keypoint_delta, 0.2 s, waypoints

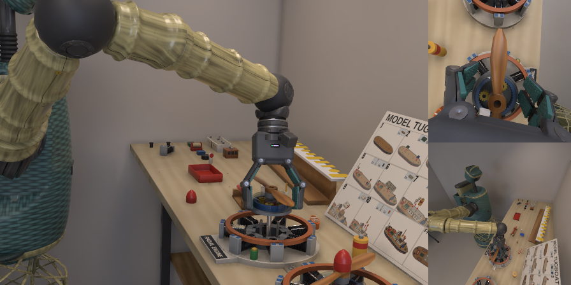R 133 355 1048, 2 94 -33, -100 0 -6, 89. Camera 457, 1 21 98, 100 -4 0

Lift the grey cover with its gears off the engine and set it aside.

R479462523502499513522500487
